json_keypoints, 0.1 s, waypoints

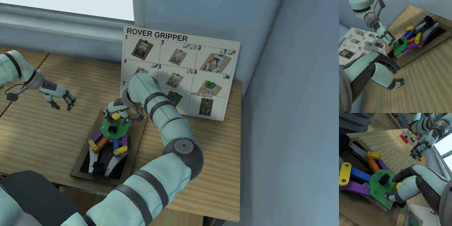R 464 46 75, -1 0 -100, -44 90 1, 36, tips 15 17 104, 18 63 106, 4 68 106. L 377 217 107, 0 0 -100, -65 76 0, 24, tips 12 -21 104, 18 -58 105, 3 -57 105. Base. Camera 132 -392 785, 52 35 -78, 60 -80 4
{"right": {"points": [465.4, 46.1, 195.3, 476.3, 21.2, 75.2, 451.6, 71.2, 75.5], "thumb": [15.0, 17.0, 104.4], "index": [17.6, 62.9, 105.5], "middle": [4.3, 67.9, 105.8]}, "left": {"points": [377.2, 216.8, 227.0, 362.8, 233.1, 107.0, 391.4, 200.1, 107.0], "thumb": [12.2, -21.3, 103.8], "index": [18.1, -57.8, 105.2], "middle": [3.0, -57.5, 104.9]}, "base": [0.0, 0.0, 0.000]}

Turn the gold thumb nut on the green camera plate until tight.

{"right": {"points": [500.1, 58.0, 194.1, 508.9, 32.1, 74.1, 487.1, 82.2, 74.1], "thumb": [13.4, 15.9, 104.5], "index": [17.3, 61.7, 104.9], "middle": [3.5, 62.6, 105.3]}, "left": {"points": [379.3, 216.6, 226.2, 364.8, 232.7, 106.2, 393.1, 200.1, 106.1], "thumb": [12.4, -21.8, 103.9], "index": [18.1, -57.9, 105.1], "middle": [3.1, -56.6, 104.8]}}
